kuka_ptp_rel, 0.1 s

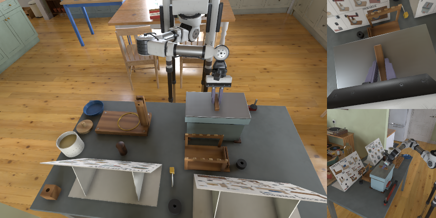R joints 41 100 -84 124 -105 86 83, 708 153 223, 45 1 -89, 2 -100 0, 20. Torso joints 674. Base. Camera 1338 29 848, -66 -15 -74, -14 99 -8

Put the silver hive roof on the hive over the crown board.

PTP_REL {A1 -0.03, A2 -0.37, A3 -0.77, A4 0.19, A5 -0.75, A6 -0.35, A7 0.30}
GRIP(0.0)
